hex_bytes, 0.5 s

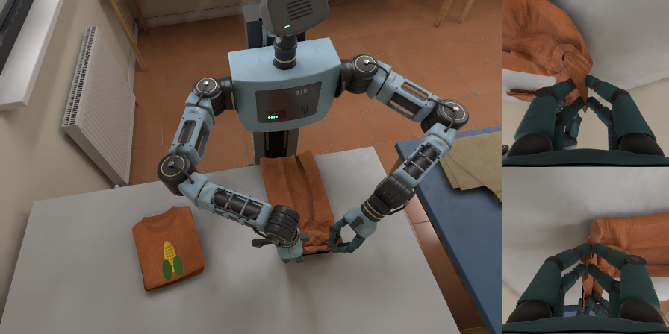R 64 852 248, 16 99 1, -6 0 100, 0, tips 19 2 129, 19 17 130, -19 10 132, -19 -6 132. L 191 852 265, -55 75 -36, 55 0 -83, 0, tips 19 5 132, 19 -11 132, -19 -6 133, -19 9 132. Base. Camera 1753, -5 84 53, 100 6 0

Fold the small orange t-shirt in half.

7E68E87017FA7E17ABFFF80080080080080080080080080080080080079972A70A92A741943FFF800800800800800800800800800800800800800800800
